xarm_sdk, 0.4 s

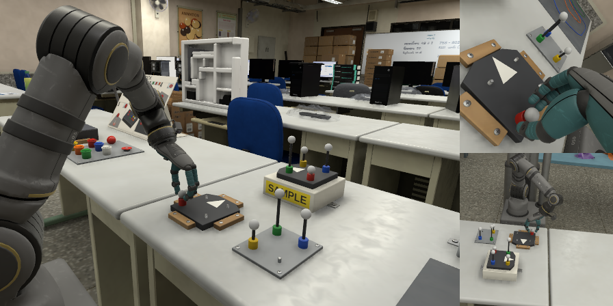R 413 106 46, 1 1 -100, 7 -100 -1, 27, tips 13 20 105, 18 59 105, 3 59 105. Base. Camera 34 -434 326, 67 69 -28, 72 -69 2
arm.set_servo_cartesian([413.1, 105.5, 45.8, -179.7, -0.4, 3.8])
arm.set_gripper_position(282)
arm.move_thumb(12.6, 19.6, 104.7)
arm.move_index(17.5, 58.9, 104.8)
arm.move_middle(3.2, 59.0, 105.1)
base.move(0.0, 0.0, 0.0)

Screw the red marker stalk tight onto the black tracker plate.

arm.set_servo_cartesian([409.5, 107.4, 45.1, -179.7, 0.1, 62.0])
arm.set_gripper_position(284)
arm.move_thumb(12.7, 19.5, 104.7)
arm.move_index(17.5, 58.1, 104.8)
arm.move_middle(3.2, 59.1, 105.0)
base.move(0.0, 0.1, 0.0)
